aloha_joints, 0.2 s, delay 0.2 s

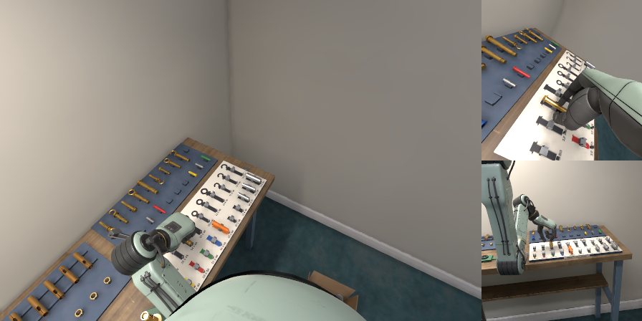R joints -66 -3 130 -36 -109 65, 333 301 62, 0 12 -99, 97 -25 -3, 8, tips 20 37 148, 21 76 150, 8 52 89, -13 49 80. Torso joints 663. Base. Camera 105 22 790, 63 18 -76, 27 -96 0
[-1.148, -0.055, 2.263, -0.630, -1.907, 1.138, 0.07, 0.020, 0.037, 0.148, 0.021, 0.076, 0.150, 0.008, 0.052, 0.089, -0.013, 0.049, 0.080, 0.663, 0.000, 0.000, 0.000]

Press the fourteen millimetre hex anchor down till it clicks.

[-1.144, -0.067, 2.222, -0.613, -1.875, 1.159, 0.07, 0.020, 0.037, 0.148, 0.021, 0.076, 0.150, 0.008, 0.052, 0.089, -0.013, 0.049, 0.080, 0.662, 0.000, 0.000, 0.000]
